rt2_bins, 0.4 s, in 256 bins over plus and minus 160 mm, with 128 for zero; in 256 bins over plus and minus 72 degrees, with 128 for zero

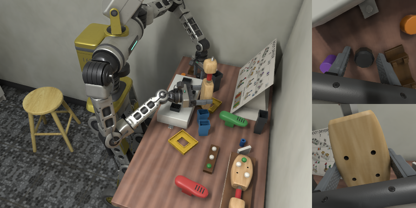R 447 19 205, 94 34 0, 34 -94 1, 83. L 363 381 19, 0 0 -100, -74 67 0, 51. Base. Camera 479 -916 1037, -20 68 -70, 96 28 -1

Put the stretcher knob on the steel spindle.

0 128 128 128 128 128 128 86 128 128 128 128 128 128 255 128 128 128
